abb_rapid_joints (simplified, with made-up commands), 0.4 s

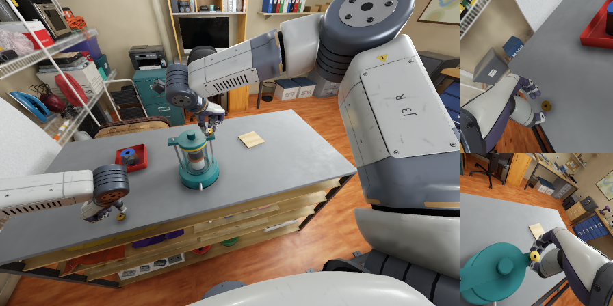R joints 122 12 -119 93 88 -86 118, 582 -66 232, 1 1 -100, 72 -69 0, 16, tips 14 30 124, 24 61 125, 6 62 125, -10 43 56, -22 42 51. L joints 101 49 -123 122 64 -97 150, 449 300 56, -1 0 -100, -26 -97 0, 37, tips 15 -21 125, 23 -73 125, 6 -73 125, -10 -40 66, -21 -39 60. Torso joints 674. Base. Camera 128 -20 568, 68 -18 -71, -26 -97 0
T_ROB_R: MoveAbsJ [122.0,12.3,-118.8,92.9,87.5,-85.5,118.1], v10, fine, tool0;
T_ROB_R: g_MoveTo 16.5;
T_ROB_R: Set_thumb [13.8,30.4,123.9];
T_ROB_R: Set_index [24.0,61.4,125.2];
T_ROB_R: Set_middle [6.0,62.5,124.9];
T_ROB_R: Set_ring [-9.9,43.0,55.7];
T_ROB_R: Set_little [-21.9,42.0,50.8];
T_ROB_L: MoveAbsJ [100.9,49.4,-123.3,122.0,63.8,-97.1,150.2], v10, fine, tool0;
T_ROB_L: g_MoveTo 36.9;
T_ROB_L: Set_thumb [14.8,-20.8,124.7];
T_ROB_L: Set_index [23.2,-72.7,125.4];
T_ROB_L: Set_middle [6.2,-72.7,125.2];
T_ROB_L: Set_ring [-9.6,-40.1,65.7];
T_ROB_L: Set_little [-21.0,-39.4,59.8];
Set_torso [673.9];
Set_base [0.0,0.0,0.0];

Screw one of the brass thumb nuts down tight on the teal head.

T_ROB_R: MoveAbsJ [114.8,0.5,-118.8,66.5,106.4,-108.5,149.2], v300, fine, tool0;
T_ROB_R: g_MoveTo 1.2;
T_ROB_R: Set_thumb [18.8,57.3,113.9];
T_ROB_R: Set_index [20.7,45.6,119.3];
T_ROB_R: Set_middle [6.1,50.3,119.8];
T_ROB_R: Set_ring [-10.0,43.3,55.6];
T_ROB_R: Set_little [-21.3,41.4,51.3];
T_ROB_L: MoveAbsJ [100.8,49.3,-123.3,121.9,63.8,-97.0,150.2], v10, fine, tool0;
T_ROB_L: g_MoveTo 37.0;
T_ROB_L: Set_thumb [14.7,-20.2,124.0];
T_ROB_L: Set_index [23.2,-72.5,125.4];
T_ROB_L: Set_middle [6.1,-72.6,125.2];
T_ROB_L: Set_ring [-9.6,-39.9,65.1];
T_ROB_L: Set_little [-21.6,-39.4,59.1];
